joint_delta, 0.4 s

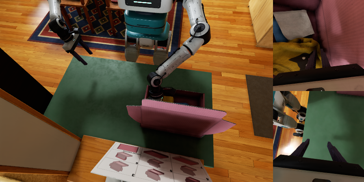R joints 87 82 -93 110 -72 75 -64, 386 -325 117, 0 38 -93, 100 -3 -2, 81. L joints 88 18 -113 62 65 -62 152, 692 211 49, 47 26 -84, 87 0 49, 18. Torso joints 328. Base. Camera 986 180 903, -46 -15 -87, -22 97 -5

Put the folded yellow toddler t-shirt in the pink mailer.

R500500500500500499500500 L559555523594550450422500 B500500500
